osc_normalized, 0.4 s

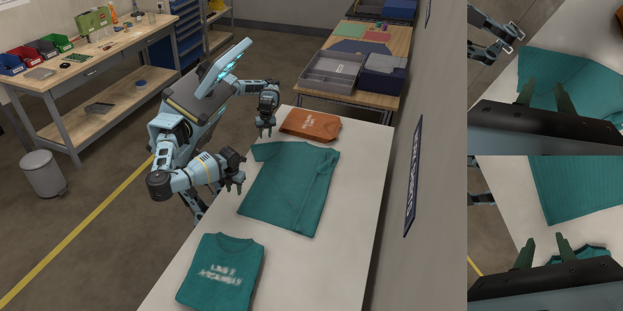R 396 -282 942, 5 3 -100, 100 -1 5, 42. L 349 217 909, 1 0 -100, 83 56 1, 39. Base. Camera 885 -1192 2013, -36 68 -64, 90 44 -3

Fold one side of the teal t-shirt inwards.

[0.147, 0.021, -0.375, -0.045, 0.065, 0.044, 0.27, -0.115, -0.100, -0.269, -0.008, 0.009, 0.040, 0.28, 0.000, 0.000, 0.000]
